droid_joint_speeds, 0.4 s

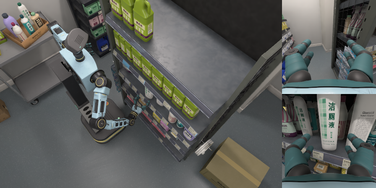R joints -66 35 21 105 4 49 120, 301 -383 96, 94 34 0, 34 -94 0, 90, tips 19 -53 131, 19 53 131, -19 53 131, -19 -53 131. L joints -7 92 -85 111 70 85 72, 267 365 106, 94 -34 0, -34 -94 0, 89, tips 19 52 131, 19 -52 131, -19 -52 131, -19 52 131. Torso joints 734. Base. Camera -178 -1009 1655, 28 38 -88, 77 -64 -3

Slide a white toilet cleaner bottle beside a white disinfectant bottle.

[0.46, 0.12, -0.25, 0.03, 0.02, -0.42, -0.02, 0.19, 0.000, 0.000, 0.000, 0.000, 0.000, 0.000, 0.000, 0.000, 0.000, 0.000, 0.000, 0.000, 0.00, 0.00, 0.00, 0.00, 0.00, 0.00, 0.00, 0.21, 0.000, 0.000, 0.000, 0.000, 0.000, 0.000, 0.000, 0.000, 0.000, 0.000, 0.000, 0.000, 0.000, 0.000, 0.000, 0.000]
